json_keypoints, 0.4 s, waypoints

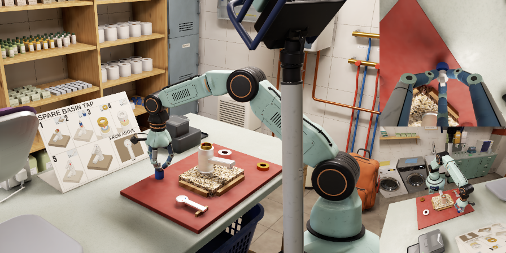R 510 315 70, 0 -1 -100, 72 -70 0, 19, tips 0 -18 145, 15 8 146, -15 8 146. Base. Camera -744 886 773, 81 -45 -37, -48 -87 1
{"arm": {"points": [510.9, 315.6, 189.7, 496.7, 328.1, 69.6, 524.3, 301.2, 69.7], "thumb": [0.0, -17.7, 145.5], "index": [15.0, 8.2, 145.8], "middle": [-14.9, 8.3, 145.9]}, "base": [0.0, 0.0, 0.000]}

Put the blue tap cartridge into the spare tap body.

{"arm": {"points": [504.8, 304.3, 247.6, 493.8, 307.0, 127.5, 516.1, 299.4, 127.6], "thumb": [0.0, -8.8, 141.4], "index": [2.7, 1.7, 139.4], "middle": [-2.7, 1.8, 139.4]}, "base": [-0.1, -0.3, 0.000]}
